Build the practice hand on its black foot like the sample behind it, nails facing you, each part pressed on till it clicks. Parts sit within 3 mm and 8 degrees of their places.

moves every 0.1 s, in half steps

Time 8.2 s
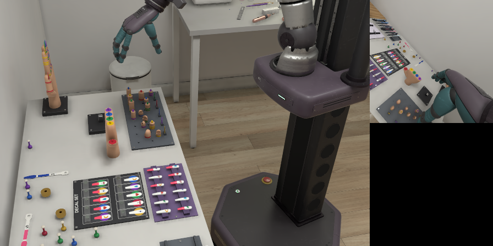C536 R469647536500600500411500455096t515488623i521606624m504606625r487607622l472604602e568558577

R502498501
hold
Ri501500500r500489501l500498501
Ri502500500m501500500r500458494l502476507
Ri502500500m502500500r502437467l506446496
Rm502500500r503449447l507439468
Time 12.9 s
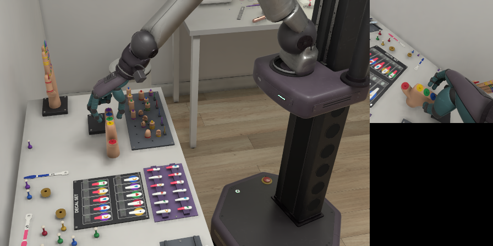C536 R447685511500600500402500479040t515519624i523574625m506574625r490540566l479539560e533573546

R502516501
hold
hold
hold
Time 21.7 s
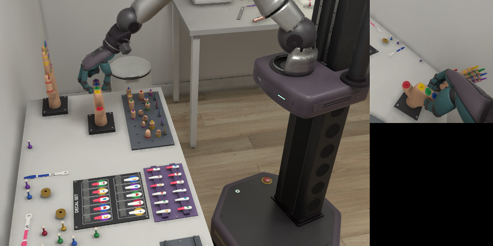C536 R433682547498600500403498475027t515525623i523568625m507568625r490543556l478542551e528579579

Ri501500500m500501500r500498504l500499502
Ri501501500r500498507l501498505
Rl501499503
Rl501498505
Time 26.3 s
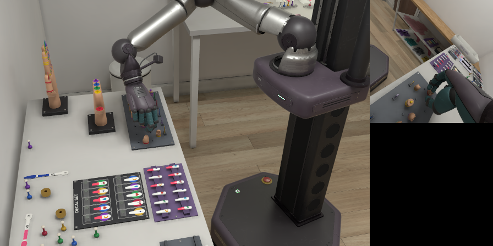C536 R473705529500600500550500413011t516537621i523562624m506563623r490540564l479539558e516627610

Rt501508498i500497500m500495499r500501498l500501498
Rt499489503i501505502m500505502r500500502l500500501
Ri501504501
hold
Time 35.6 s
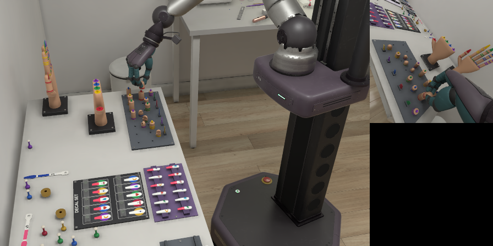C536 R464699584500600500426500433006t515536624i523556625m507558625r489543556l478541551e554602631

R499498494512500494500
R496498489519500491500
R496500489523500489500
R494498491522500491500
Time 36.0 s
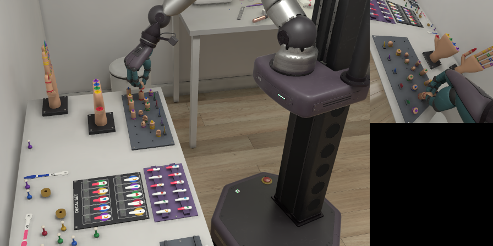C536 R463699583505599511426511433006t515536624i523556625m507558625r489543556l478541551e548596624

R496498492519500491500
hold
hold
hold
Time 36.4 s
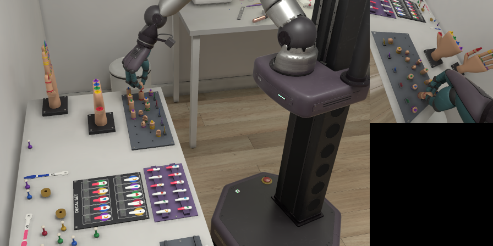C536 R463699583508598517427518434006t515536624i523556625m507558625r489543556l478541551e544591618

hold
hold
R501498498
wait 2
R503494500
R503488500
R503482500
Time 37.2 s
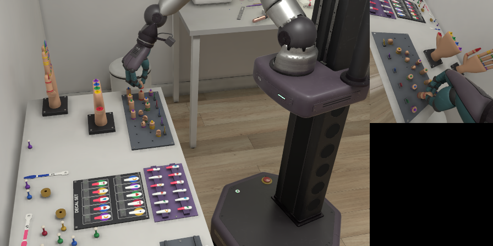C536 R463698583508598517427518434006t515536624i523556625m507558625r489543556l478541551e544591618

R502480497
R504486481502498501500
R507496460502496504500
R512504437502494507500
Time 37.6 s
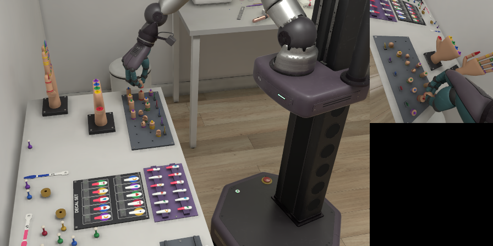C536 R463697579507598518428517433006t515536624i523556625m507558625r489543556l478541551e545589616

R515508419502492507500
R516508407502490507500
R517508403502490507500t501509497
R518510401502490507500
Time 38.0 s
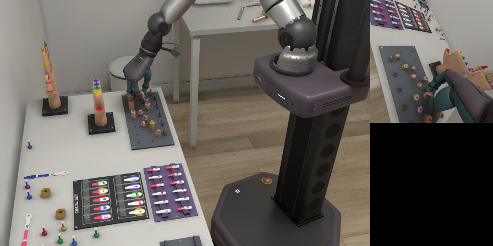C536 R466698563502598520431515430006t515536624i523556625m507558625r489543556l478541551e540584607

R518510401502490507500
R518510401501490508500
R517508403503490510500
R517510403504490508500
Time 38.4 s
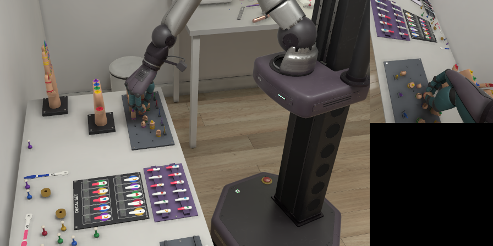C536 R468700547496598521434513426006t515536624i523556625m507558625r489543556l478541551e534579592

R517512403504490508500
R516518410502492507500
R515524422502492507500
R511530448
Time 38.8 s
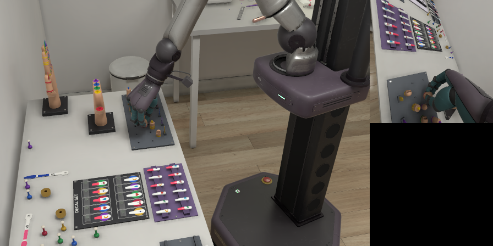C536 R470704531491597523438513423006t515536624i523556625m507558625r489543556l478541551e529575571

R507530470
R503522490
hold
hold
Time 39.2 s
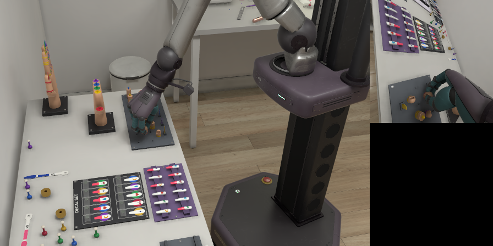C536 R471708529490597523438512422006t515536624i523556625m507558625r489543556l478541551e527576563

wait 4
R500500503
hold
hold
R502498501
hold
hold
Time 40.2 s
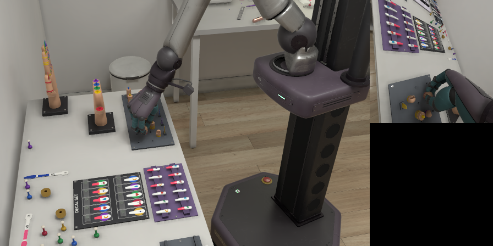C536 R470708529490597523438512422006t515536624i523556625m507558625r489543556l478541551e527577564

hold
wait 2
R502506501499500492500
R496508502497500488500
R495510504497500488500
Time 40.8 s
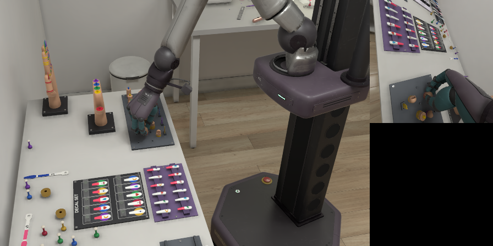C536 R470709529495597522439515422006t515536624i523556625m507558625r489543556l478541551e525578568

R495508504
R500508500498500499500
R503508500
R503506500
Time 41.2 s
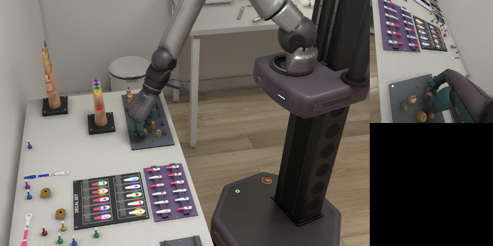C536 R470710529497598521439515422006t515536624i523556625m507558625r489543556l478541551e523581571

R502506501
hold
hold
hold
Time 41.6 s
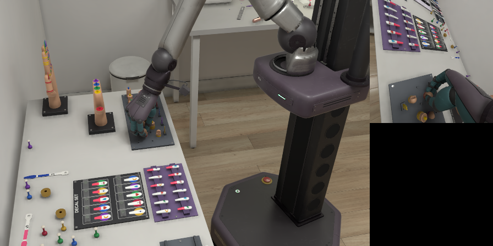C536 R470711529496598521439515422006t515536624i523556625m507558625r489543556l478541551e523581571

Rt500505499i500498500m499497499
Rt501500500i500501500m500499500
Rt500498500i500502500m500502500
Rt500496500i500505500m501504500
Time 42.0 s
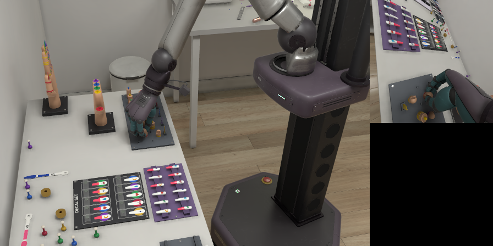C536 R470711529496598521439515422009t514534624i523557625m506559625r489543556l478541551e523581571

Rt500492500i500510500m500509500r500499502l500500502
Rt501491500m500508500r500498504l500499504
Rt501494500r500499503l500499503
Rt500498500m500501500r500499506l501497504
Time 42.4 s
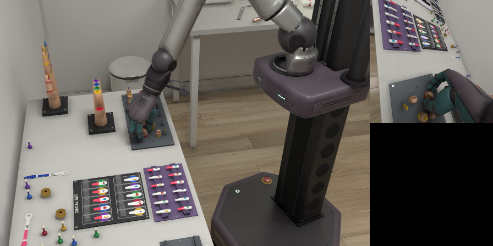C536 R470711529496598521439515422026t515526624i523567625m507567625r490541560l478540555e523581571

Rt500501500l501499503
Rr500499505l501499504
Rl501500502
Rl501500502
Rr500500501
hold
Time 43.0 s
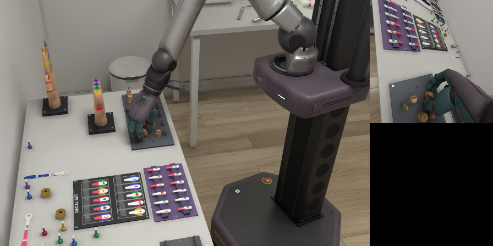C536 R470711529496598521439515422025t515527624i523567625m507567625r490540566l479539559e523581571

hold
R500500503494502498500
R502500504487504498500
R501500508478506496500
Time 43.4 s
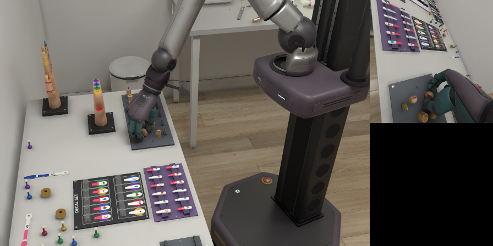C536 R470711530498599517438512422025t515527624i523567625m507567625r490540566l479539560e523582574

R503500510472508497500
R500498510472508497500
R498498509477506498500
R499498504484504498500
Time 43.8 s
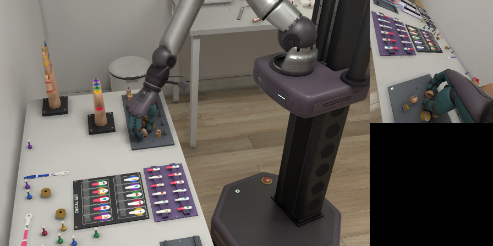C536 R470711530500600502435502424025t515527624i523567625m507567625r490540566l479539560e523590592

hold
hold
hold
hold
Rt500504500i500497500m500495500
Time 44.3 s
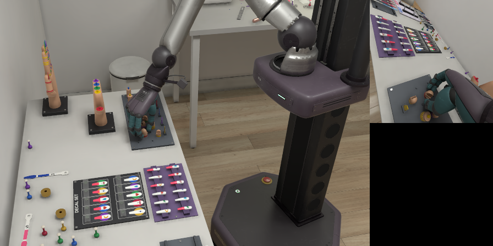C536 R470711530500600500435500424025t515527624i523567625m507567625r490540566l479539560e523592596

hold
Ri500497500m500495500
Rt500503500i500496500m500495500
Rt500503500m500495500
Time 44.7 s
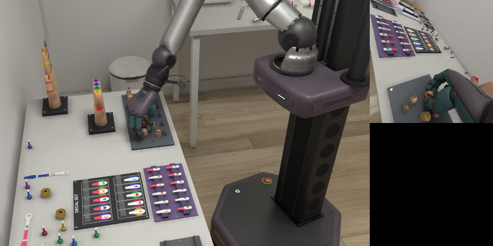C536 R470711530500600500435500424015t515531624i523562625m507560625r490540566l479539560e523592596

Rt500503500i500496500m500495500
Rt500499500i500496500m500499499
Ri500496500m500500499
Ri500496500
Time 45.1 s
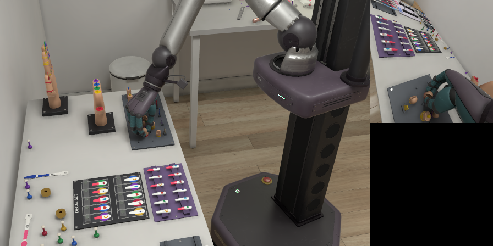C536 R470711530500600500435500424013t515530624i524558625m507559625r490540566l479539560e523592596

hold
Rt500505499i500500499m500498500
Rt501508498i500499499m499497499r500500497l500500498
Rt501506499i500500499
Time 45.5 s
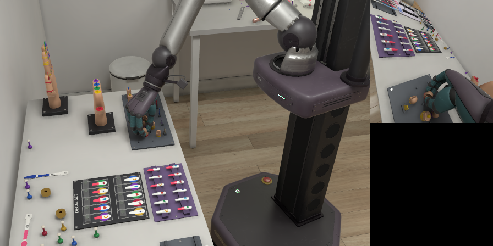C536 R470711530500600500435500424011t515532624i524558625m506558625r490540565l479539559e523592596

Rt500505499i499498500r500500497l501500497
Rt500506499i499497499m500497499r500500497l501501497
hold
Rt500507498i500496499m500496499r500500497l501501498
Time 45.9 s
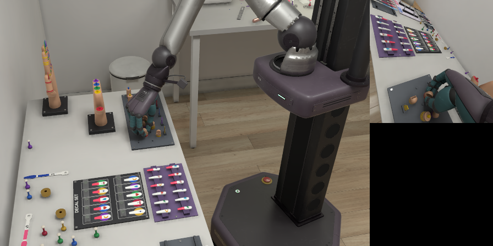C536 R470711530500600500435500424010t515532624i523558625m506558625r490540561l479540555e523592596

Rr500501497l500500498
R502498501l500500498
R502494501i499496499r500501498l500500498
R502488501
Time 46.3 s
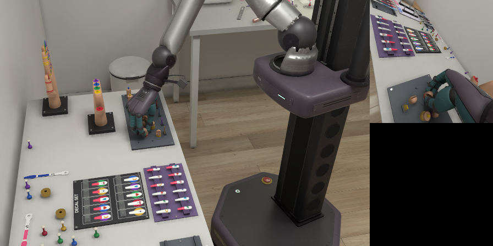C536 R470711531500600500435500424010t515532624i524557625m506557625r490541558l479540553e523592596

R503482500
R502478501r500501498l500501499
R501474513500504500500
R499470529500508500500
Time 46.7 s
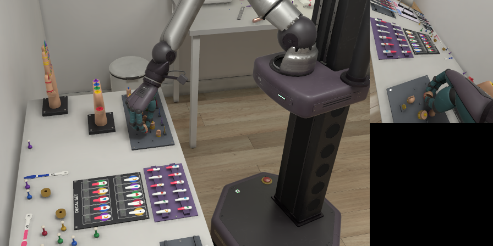C536 R470707532500600500434500425010t515532624i524557625m506557625r490542557l478541552e525590597

R494470555500516500500
R492474578500522500500
R490480602500530500500
R489482616500534500500
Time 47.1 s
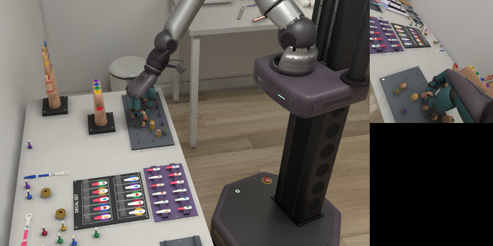C536 R468703546500600500424500435010t515532624i524557625m506557625r490542557l478541552e532587603

R487480625500536500500e557488547
R488480628500536500500
R487480625500534500500
R488482621500534500500
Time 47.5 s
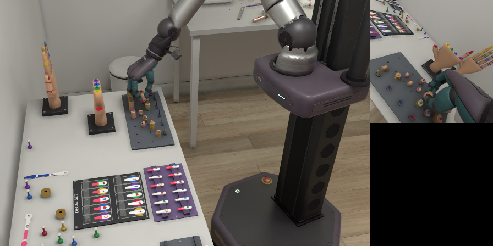C536 R465700567500600499412500453010t515532624i524557625m506557625r490542557l478541552e542585611

R490486607500530500500
R492492591502526501500
R494500565502520501500
R496508542
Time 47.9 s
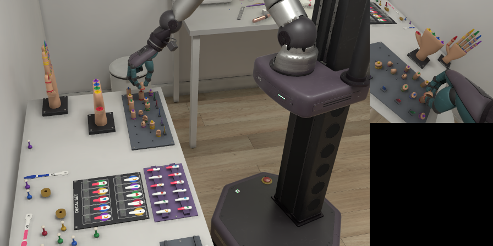C536 R464699582500600499406500467010t515532624i524557625m506557625r490542557l478541552e548585614

R499510522500506500500
R500506510
hold
hold
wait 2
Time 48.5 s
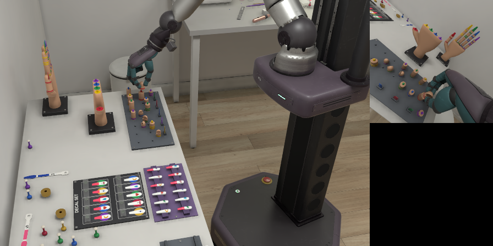C536 R463700584500600499405500468010t515532624i524557625m506557625r490542557l478541552e548586615

hold
R501498498
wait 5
R500500497
R495502496
R495506496
R497508498
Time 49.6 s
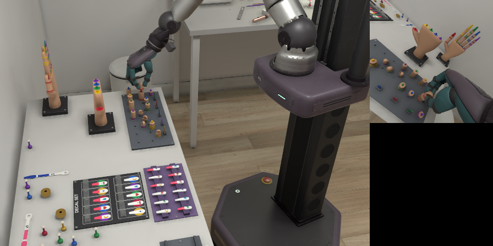C536 R463701584500600499405500468010t515532624i524557625m506557625r490542557l478541552e547586615

R501510498
R503510500
hold
Ri499496498m500496497r500501500l500501500
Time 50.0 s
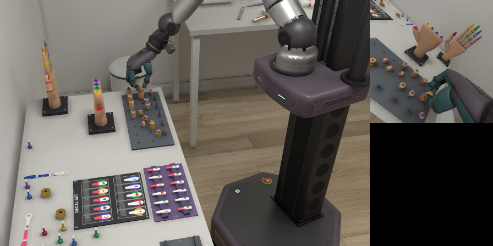C536 R462702584500600499405500468010t515532624i524557625m506557625r490542557l478541552e545587615

Rt500508498i499495498m500495497
Rt500510497r500501499
Rl500500499
hold
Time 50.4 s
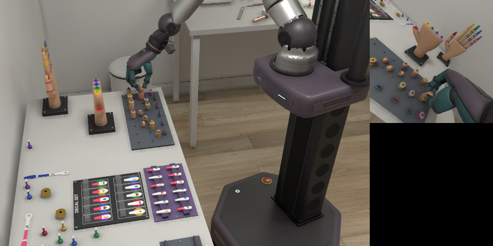C536 R462702584500600499405500468009t515532624i524556625m506557624r490543556l478542551e545587615

R503506500501500498500t501519494i498491497m500492497r500500501l501500500
R502510497504502498500t503529488i497486494m499487493
R504516498t504531486i497485493m499485492
R504520498t504531486r499500499
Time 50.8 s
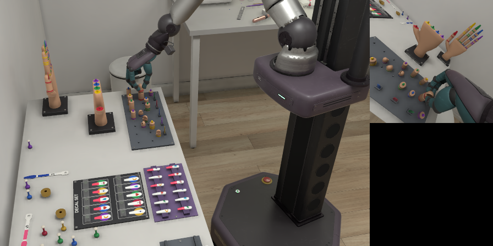C536 R462703584500600501405501469008t515534624i523556624m506557624r490543557l479542551e544585612

R504520501m499485493
R506520499
hold
hold
